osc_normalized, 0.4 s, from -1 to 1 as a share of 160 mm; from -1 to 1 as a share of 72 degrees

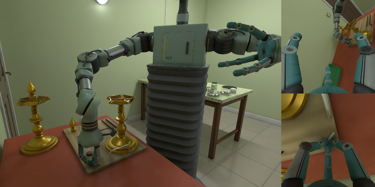R 545 -218 25, 0 0 -100, 97 22 0, 1, tips 0 -11 145, 7 4 145, -6 4 145. L 410 225 453, 25 -96 -10, -88 -18 -43, 142, tips 0 82 147, 71 -41 147, -71 -41 147. Base. Camera 974 185 459, -88 -40 -25, -41 91 1

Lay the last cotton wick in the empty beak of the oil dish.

[0.014, 0.039, 0.283, -0.003, -0.007, -0.034, 1.00, 0.000, 0.000, 0.000, 0.000, 0.000, 0.000, 0.000, 0.000, 0.000, 0.002, 0.000, -0.001, 0.000, 0.000, 0.000, -1.00, 0.000, 0.000, 0.000, 0.000, 0.000, 0.000, 0.000, 0.000, 0.000, 0.000, 0.000, 0.000]
